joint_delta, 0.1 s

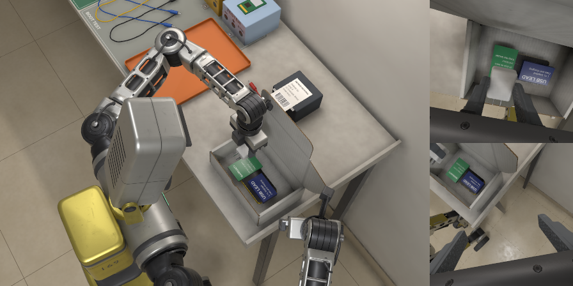R joints 110 70 -79 116 113 -88 -6, 388 -226 249, 22 36 -91, 84 -54 0, 110. L joints 102 29 -90 106 101 -93 83, 397 74 137, 0 0 -100, 11 -99 0, 37. Torso joints 382. Base. Camera -2 -502 1450, 22 42 -88, 88 -47 0

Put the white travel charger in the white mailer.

R500501500500500500499500 L482403495431482513521496 B500500500
